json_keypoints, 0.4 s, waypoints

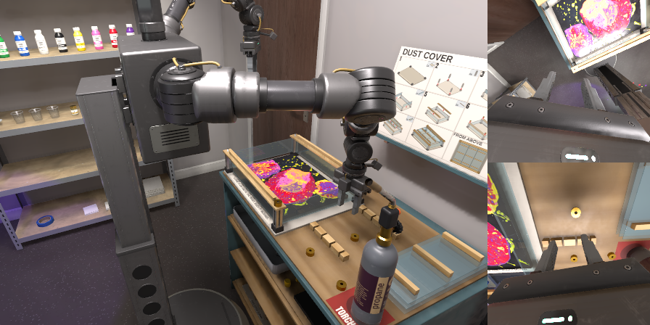R 545 -261 974, -1 0 -100, 22 -98 0, 46. L 451 300 1305, 0 0 -100, -60 -80 0, 50. Base. Camera -41 -902 1588, 30 82 -48, 93 -36 -3
{"right": {"points": [545.7, -260.9, 1094.2, 537.7, -228.5, 974.3, 552.1, -293.1, 974.1]}, "left": {"points": [451.3, 300.3, 1424.6, 430.4, 272.4, 1304.6, 472.3, 328.5, 1304.6]}, "base": [0.0, 0.0, 0.000]}

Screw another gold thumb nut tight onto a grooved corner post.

{"right": {"points": [566.5, -274.3, 1057.0, 543.6, -250.8, 936.9, 589.9, -298.0, 937.0]}, "left": {"points": [451.4, 300.8, 1424.3, 430.4, 272.8, 1304.3, 472.3, 328.9, 1304.3]}}
